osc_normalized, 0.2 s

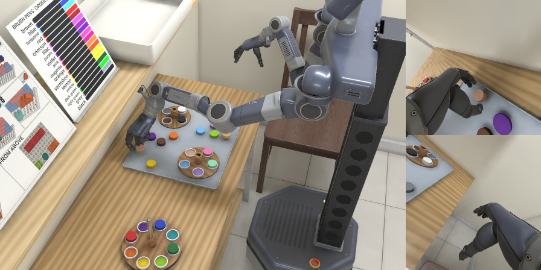R 402 -342 118, 0 0 -100, 100 0 0, 96, tips 15 -12 123, 21 106 124, 4 106 125, -13 107 122, -28 104 102. L 700 220 46, 0 0 -100, -50 -87 0, 51, tips 15 -14 124, 24 -80 125, 6 -80 125, -10 -40 66, -21 -39 60. Base. Camera 63 1384 1357, 22 -68 -70, -95 -31 0

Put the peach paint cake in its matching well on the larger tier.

[0.000, 0.000, 0.000, 0.000, 0.000, 0.000, -1.00, 0.000, 0.000, 0.000, 0.000, 0.000, 0.000, 0.000, 0.000, 0.000, 0.000, 0.000, 0.000, 0.000, 0.000, 0.000, -0.001, 0.009, -0.087, 0.000, 0.000, 0.000, 0.37, -0.001, -0.072, 0.000, 0.000, 0.071, 0.000, 0.000, 0.075, 0.000, 0.000, 0.000, 0.000, 0.000, 0.000, 0.000, 0.000, 0.000, 0.000]
